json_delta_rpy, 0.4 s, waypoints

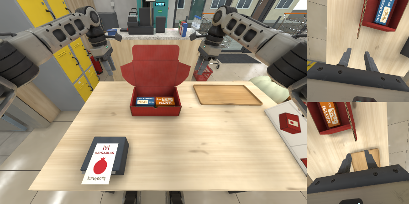R 606 -232 186, 0 13 -99, 100 -1 0, 40. L 602 210 185, 0 -13 -99, -100 0 0, 40. Base. Head 0 45. Camera 121 0 439, 71 0 -71, 0 -100 0

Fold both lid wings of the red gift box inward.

{"right": {"position": {"x": -0.1, "y": 47.3, "z": -0.9}, "rotation": {"roll": 0.5, "pitch": 0.0, "yaw": -0.5}}, "left": {"position": {"x": 5.7, "y": -49.2, "z": 0.3}, "rotation": {"roll": -0.7, "pitch": 0.0, "yaw": 0.6}}, "base": {"forward": 0.1, "left": 0.1, "turn_left": 0.0}}
